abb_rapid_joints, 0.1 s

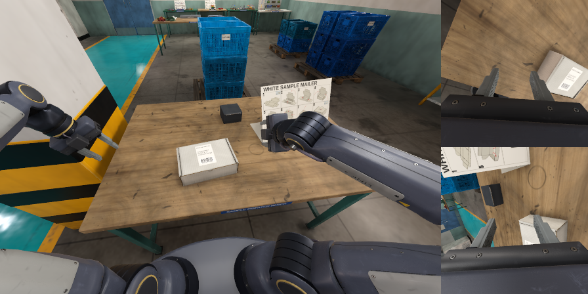R joints -48 -17 -24 120 125 -45 -47, 431 -225 232, 74 1 -67, -67 -1 -74, 66. L joints -7 6 -23 83 1 81 12, 436 336 212, 17 -26 -95, 46 -83 31, 55. Torso joints 378. Base. Camera 50 -10 592, 68 -9 -73, -13 -99 0
T_ROB_R: MoveAbsJ [-48.4,-17.0,-24.3,120.0,124.6,-45.3,-47.1], vmax, fine, tool0;
T_ROB_R: g_MoveTo 65.9;
T_ROB_L: MoveAbsJ [-7.3,6.4,-23.2,82.6,0.5,81.0,12.0], vmax, fine, tool0;
T_ROB_L: g_MoveTo 54.7;
Set_torso [378.3];
Set_base [0.0,0.0,0.0];

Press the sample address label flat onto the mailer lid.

T_ROB_R: MoveAbsJ [-49.3,-18.5,-25.9,119.0,125.0,-46.7,-49.3], vmax, fine, tool0;
T_ROB_L: MoveAbsJ [-7.4,6.4,-23.2,82.7,0.5,80.9,12.0], vmax, fine, tool0;
Set_base [0.1,-0.1,0.0];
